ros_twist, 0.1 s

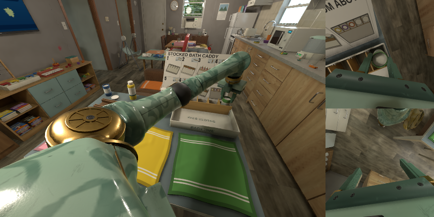R 400 -286 238, 0 0 -100, 0 100 0, 110. L 700 379 90, 26 6 -96, 24 -97 1, 42. Base. Head 62 38. Camera 142 76 432, 37 70 -61, 88 -47 0

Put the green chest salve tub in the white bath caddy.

right_twist: {linear: {x: 0.000, y: 0.000, z: 0.000}, angular: {x: 0.00, y: 0.00, z: 0.00}}
right_gripper: {position: 0.110}
left_twist: {linear: {x: -0.005, y: 0.006, z: -0.007}, angular: {x: 0.00, y: 0.00, z: 0.00}}
left_gripper: {position: 0.032}
cmd_vel: {linear: {x: 0.000, y: 0.000}, angular: {z: 0.00}}
head: {pan: 0.00, tilt: 0.00}
